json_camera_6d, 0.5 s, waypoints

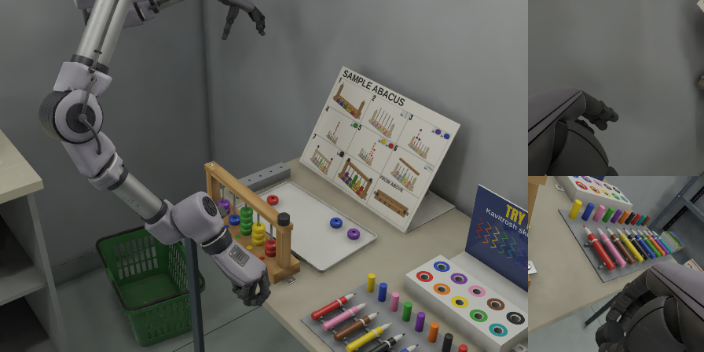R -32 253 1451, 0 83 56, 91 22 -34, 20, tips 15 30 124, 22 66 125, 5 64 125, -12 42 57, -27 39 53. L -62 -430 2059, 0 83 55, -93 20 -29, 96, tips 15 12 123, 26 -105 124, 5 -106 125, -16 -106 122, -40 -102 103. Base. Camera 1073, 0 -83 -55
{"right": {"position": [-0.032, 0.253, 1.451], "rotation": [0.404, -0.510, 0.760, 0.915, 0.223, -0.337], "gripper": 0.020, "thumb": [0.015, 0.030, 0.124], "index": [0.022, 0.066, 0.125], "middle": [0.005, 0.064, 0.125], "ring": [-0.012, 0.042, 0.057], "little": [-0.027, 0.039, 0.053]}, "left": {"position": [-0.062, -0.430, 2.059], "rotation": [0.355, 0.517, -0.779, -0.935, 0.201, -0.293], "gripper": 0.096, "thumb": [0.015, 0.012, 0.123], "index": [0.026, -0.105, 0.124], "middle": [0.005, -0.106, 0.125], "ring": [-0.016, -0.106, 0.122], "little": [-0.040, -0.102, 0.103]}, "base": [0.000, 0.000, 0.000]}

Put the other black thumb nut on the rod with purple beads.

{"right": {"position": [-0.033, 0.253, 1.451], "rotation": [0.404, -0.509, 0.760, 0.915, 0.224, -0.337], "gripper": 0.005, "thumb": [0.016, 0.043, 0.121], "index": [0.021, 0.060, 0.123], "middle": [0.005, 0.057, 0.123], "ring": [-0.012, 0.043, 0.056], "little": [-0.027, 0.039, 0.051]}, "left": {"position": [-0.063, -0.429, 2.058], "rotation": [0.355, 0.516, -0.779, -0.935, 0.201, -0.293], "gripper": 0.096, "thumb": [0.015, 0.012, 0.123], "index": [0.026, -0.105, 0.124], "middle": [0.005, -0.106, 0.125], "ring": [-0.016, -0.106, 0.122], "little": [-0.040, -0.102, 0.103]}, "base": [-0.013, 0.018, 0.026]}
